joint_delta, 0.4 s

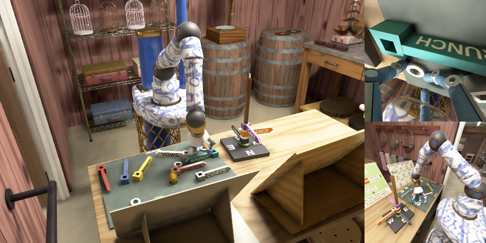R joints -6 46 -13 109 26 57 88, 390 34 20, -43 26 -86, -41 -91 -7, 43, tips 0 -44 147, 2 3 143, -36 20 146. Torso joints 588. Base. Camera 1335 -412 731, -82 32 -48, 38 92 -4

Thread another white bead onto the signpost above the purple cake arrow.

R492467491507489525514485t500507499i500497499m500500500 B500500500
